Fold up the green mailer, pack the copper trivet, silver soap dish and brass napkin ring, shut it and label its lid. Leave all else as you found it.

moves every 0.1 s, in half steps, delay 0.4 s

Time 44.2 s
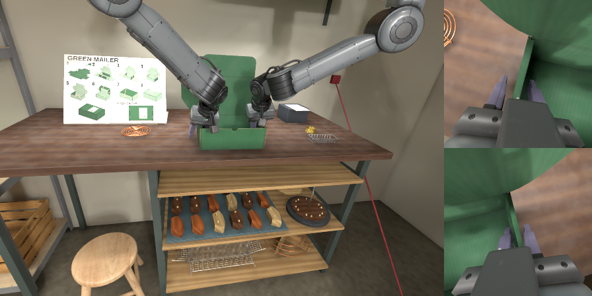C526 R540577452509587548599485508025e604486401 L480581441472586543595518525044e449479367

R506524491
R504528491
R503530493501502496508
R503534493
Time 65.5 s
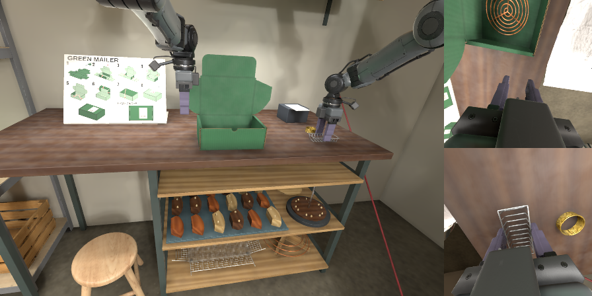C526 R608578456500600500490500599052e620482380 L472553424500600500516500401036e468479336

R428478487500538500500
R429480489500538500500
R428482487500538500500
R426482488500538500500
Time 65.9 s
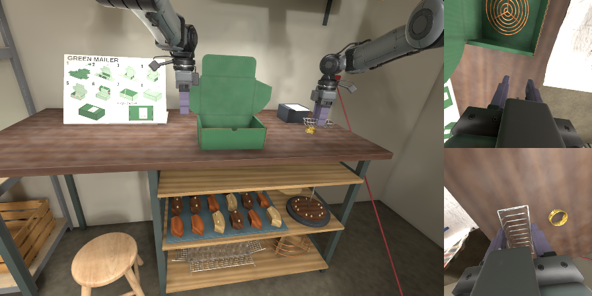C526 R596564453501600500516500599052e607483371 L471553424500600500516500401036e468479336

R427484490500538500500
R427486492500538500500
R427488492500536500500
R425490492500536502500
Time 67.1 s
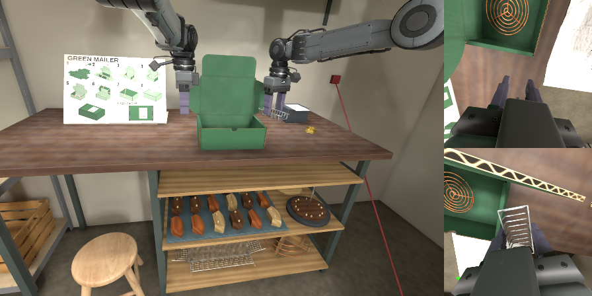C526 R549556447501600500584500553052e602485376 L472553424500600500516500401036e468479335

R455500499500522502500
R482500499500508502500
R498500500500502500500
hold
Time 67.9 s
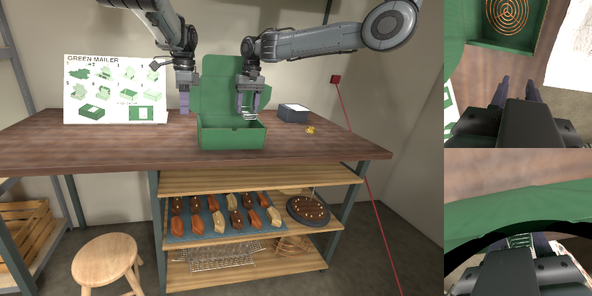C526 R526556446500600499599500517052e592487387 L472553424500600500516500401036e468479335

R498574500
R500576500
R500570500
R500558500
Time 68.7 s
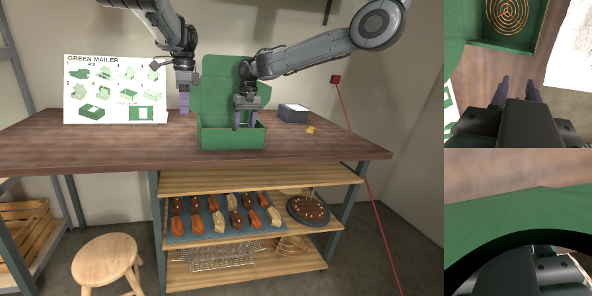C526 R526575446501600499599500517052e586487389 L472553424500600500516500401036e468479335

hold
hold
hold
hold
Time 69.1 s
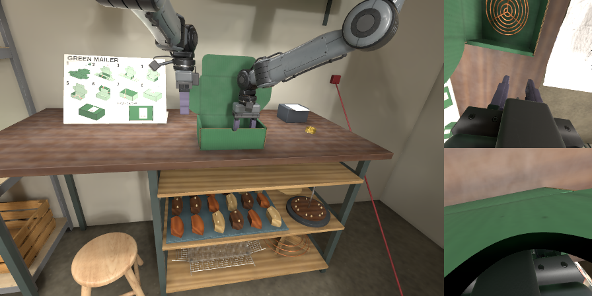C526 R526581447500600499599500517052e584486391 L472553424500600500516500401036e468479335

hold
R500454498
R502406498
R513392495
R530400498500498500508
R561428500500494500500
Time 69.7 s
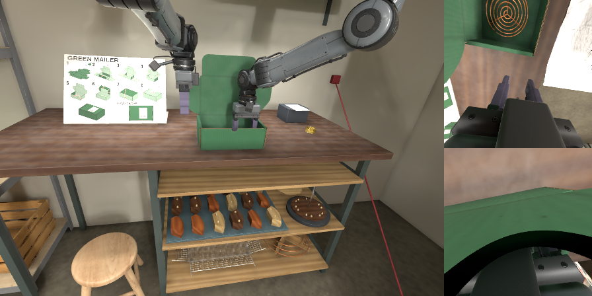C526 R526581446500600499599500517062e584486390 L472553424500600500516500401036e468479335

R590458503500490498500
R607482506500488498500
R610498511500488500500
R606512522500488500500
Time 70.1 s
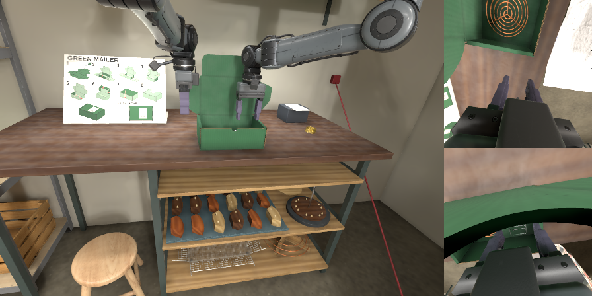C526 R530558446500600500598500518062e596486383 L471553424500600500516500401036e468479335

R602520533500488498500
R596526545500490498500
R592532554500490500500
R587536559500488500500
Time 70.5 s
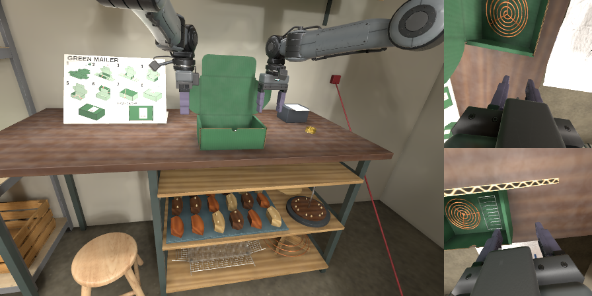C526 R553555448500600500596500527070e602484372 L472553424500600500516500401036e468479335

R585536559500488500500
R585536559500488500500
R585538559500488500500
R587536561502488498500
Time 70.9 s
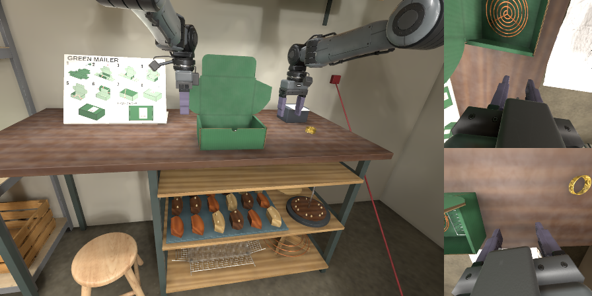C526 R572560457500600499594500534070e598485373 L472553424500600500516500401036e468479335

R584534557502490498500
R570528548500492500500
R550522535500494500500
R526512519502496500500
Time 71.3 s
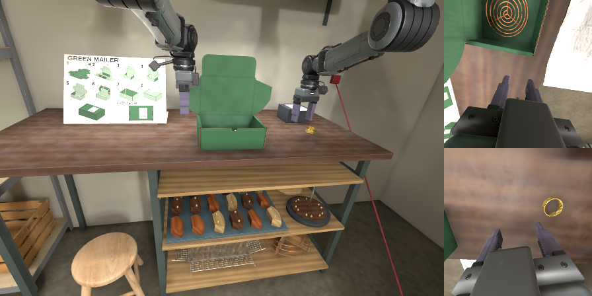C526 R591569470500600499590501543070e596486385 L472553424500600500516500401036e468479335

hold
hold
hold
R500518500500500500490
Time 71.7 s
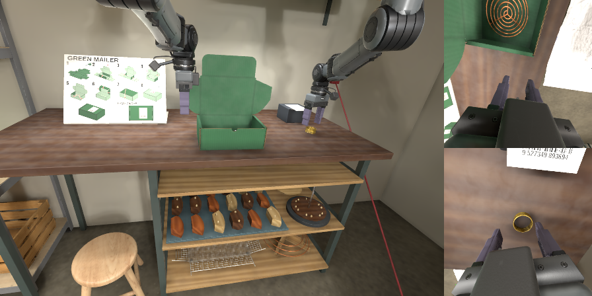C526 R606575481500600499587500549070e602486398 L472553424500600500516500401036e468479335

R502536498
R500540498
R500532500
R500518500
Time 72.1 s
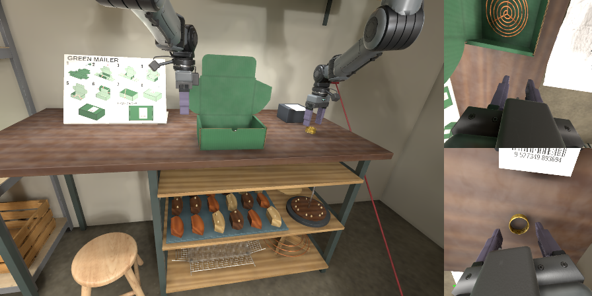C526 R607576481500600500587500549070e602485399 L472553424500600500516500401036e468479335

hold
hold
R500500502500500500480
hold
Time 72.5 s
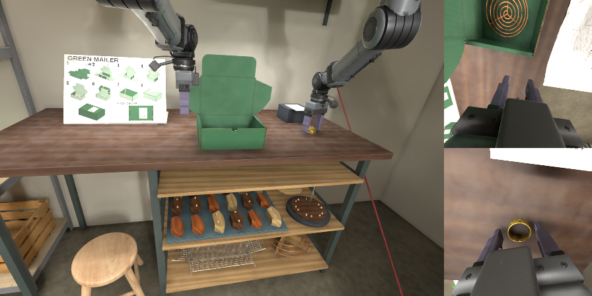C526 R607583481500600500587500549060e603485402 L472553424500600500516500401036e468479335

hold
hold
hold
hold
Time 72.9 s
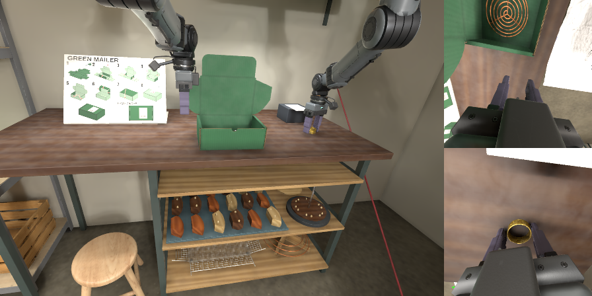C526 R607584481500600500587500549046e603485403 L472553424500600500516500401036e468479335

R489454494
R475414486
R451420469
R429442457
R412462448
R407476443
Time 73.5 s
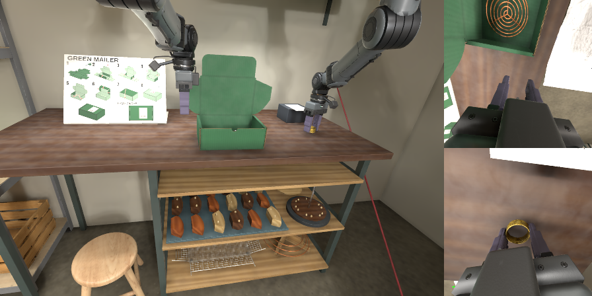C526 R606580481500600500587500549045e603485400 L472553424500600500516500401036e468479335

R405482443
R406482445
R406482445
R405482443
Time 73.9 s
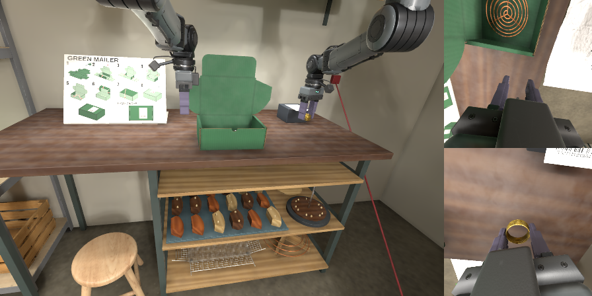C526 R592566472501600500587499549045e598486386 L472553424500600500516500401036e468479335

R404484445
R403484450
R400486456
R398488467
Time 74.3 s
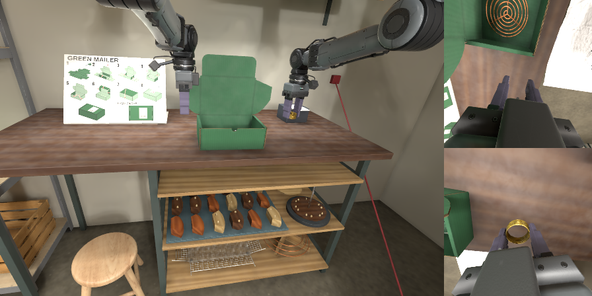C526 R572562460501600500587499549045e599485376 L472553424500600500516500401036e468479336

R392492478
R389496487
R388498491
R391500495
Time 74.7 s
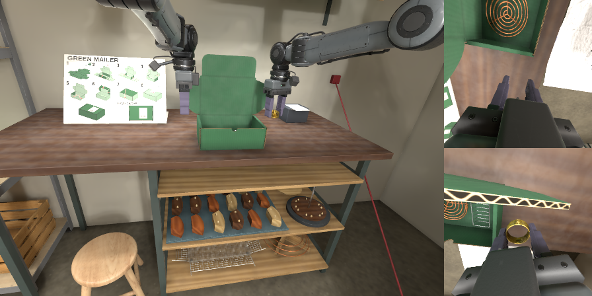C526 R550558448501600500587499549045e602485377 L472553424500600500516500401036e468479335

R397500495
R411498495
R448498496
R484500499
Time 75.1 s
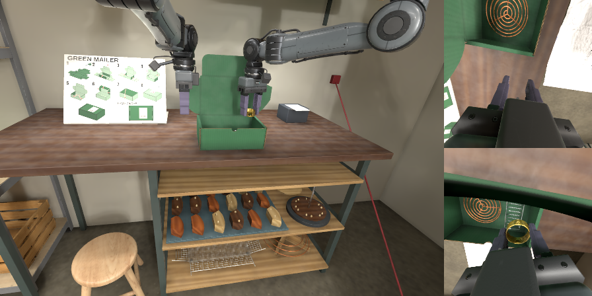C526 R526558445501600500587500549045e594487387 L472553424500600500516500401036e468479335

hold
hold
R502530500
R504562499500502500500
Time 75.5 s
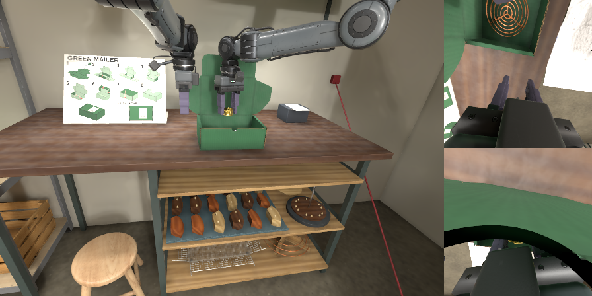C526 R508557444500600500587500549045e582486395 L471553424500600500516500401036e468479335

R504576499
R500574500
R500560498
R500540498
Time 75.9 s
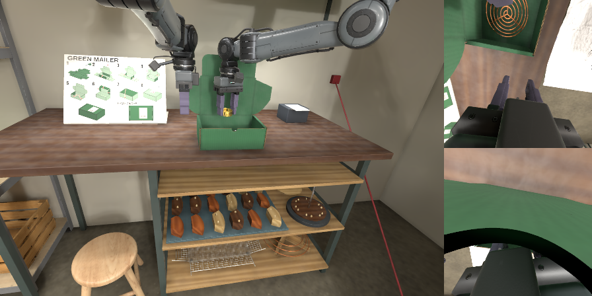C526 R508560444500600500587500549045e581486395 L472553424500600500516500401036e468479335

R500524500
R500516502500500500510
hold
R500502500
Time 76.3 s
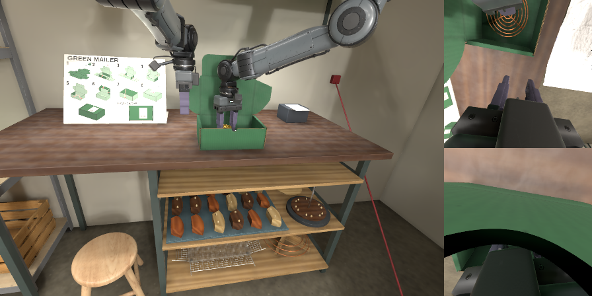C526 R508576443500600500587500549045e576485396 L471553424500600500516500401036e468479335

hold
hold
hold
hold
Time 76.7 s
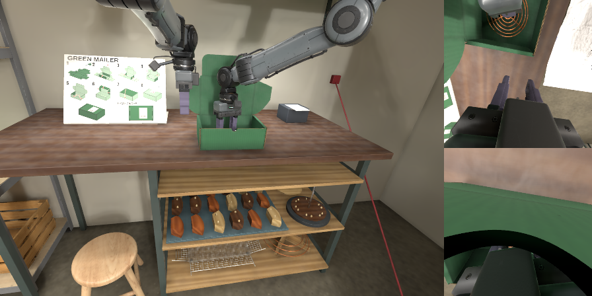C526 R508580444500600500587500549045e575484398 L472553424500600500516500401036e468479335

hold
R500496500 L500496500
R500482500e500482498 L500482500e500480498
R500466500e500464498 L500466500e500462498
R498454500e502456500 L500454500e500456498
R500452500e504460497 L498452500e502458498
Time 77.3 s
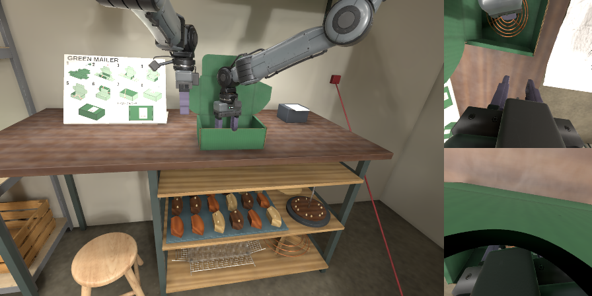C526 R508580444500600500587500549055e575484398 L472553424500600500516500401036e468479335

R500456500e504460497 L500456500e500458498
R502468500e498458502 L500468500e496460501
Re494472503 L498484500e493474503
Le496492501
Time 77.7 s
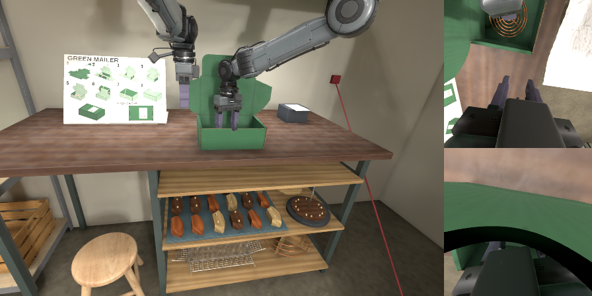C526 R508573444500600500587500549055e575478397 L472546424500600500516500401036e469473335

R500500498
hold
hold
R512454498500498500500 L500492512
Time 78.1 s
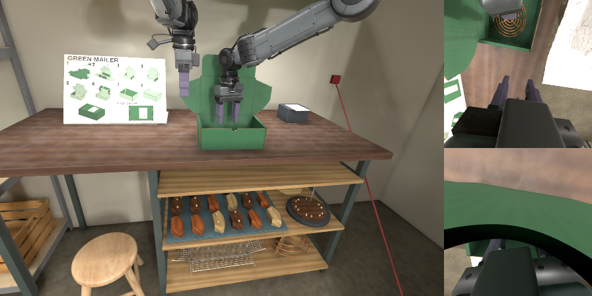C526 R508566444500600500587500549055e574470397 L472539424500600500516500401036e468465335

R526414497500494500500 L500484522501500496500
R543420500500482498500 L501482528
R551446502500468498481 L499482527499502496500
R556460505500462498500 L495480527
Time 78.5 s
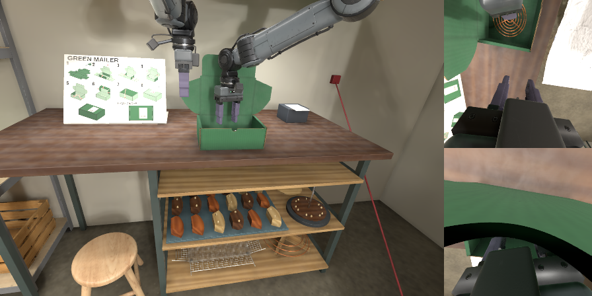C526 R508566443500600500587500549055e574470397 L471539424500600500516500401036e469465335

R560468507499462496500 L499482527500502498500
R560470507499462496500 L497484529
R558470507500462498500 L495484529500500498500
R560472507498462498500 L497484529
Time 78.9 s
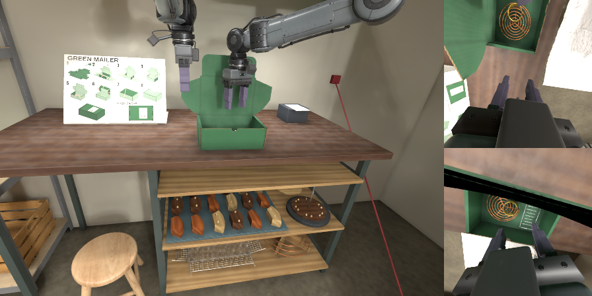C526 R516550443501600500580500560055e587472392 L471535429503600500516500401036e475467340

R560472507498462498500 L497484527
R556470507498462500500 L494486530
R556470507498462500500 L494488532500500502500
R555470510498462500500 L494492532
